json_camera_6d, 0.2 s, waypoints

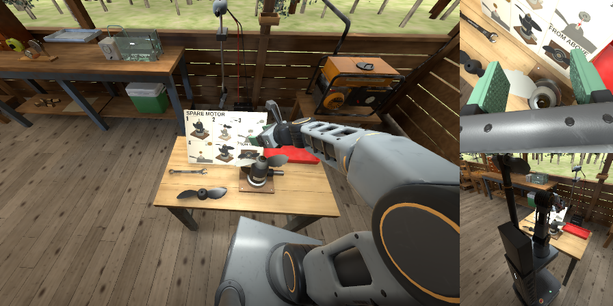R 116 -68 594, -49 -6 87, 73 -57 38, 70. Base. Head 17 53. Camera 752, 0 -60 -80
{"arm": {"position": [0.116, -0.068, 0.594], "rotation": [-0.468, -0.823, -0.323, 0.733, -0.565, 0.379], "gripper": 0.070}, "base": [0.000, 0.000, 0.000], "head": [0.296, 0.927]}

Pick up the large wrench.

{"arm": {"position": [0.060, -0.065, 0.617], "rotation": [-0.558, -0.764, -0.324, 0.636, -0.645, 0.425], "gripper": 0.070}, "base": [0.000, 0.000, 0.000], "head": [0.294, 0.926]}
